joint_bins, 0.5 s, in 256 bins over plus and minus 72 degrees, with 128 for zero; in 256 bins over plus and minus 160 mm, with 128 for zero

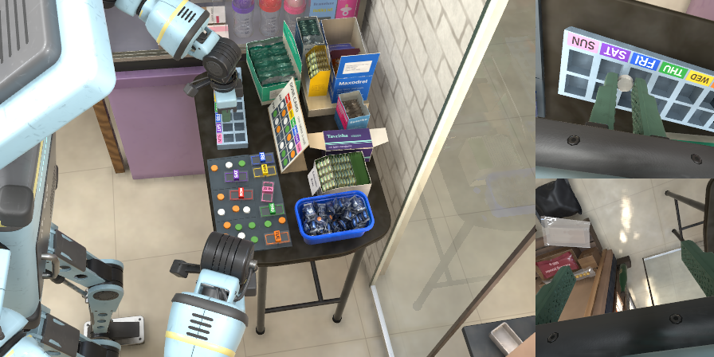R joints 74 39 -67 116 70 -102 70, 400 -164 950, 0 0 -100, 0 100 0, 110. L joints 53 63 -69 92 66 -66 36, 400 421 758, 1 0 -100, -10 99 0, 16. Torso joints 490. Base. Camera 415 -580 2066, 5 52 -85, 100 -6 2

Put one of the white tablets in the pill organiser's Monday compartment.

128 128 128 128 128 128 128 255 128 129 135 91 147 133 85 33 128 128 128 128
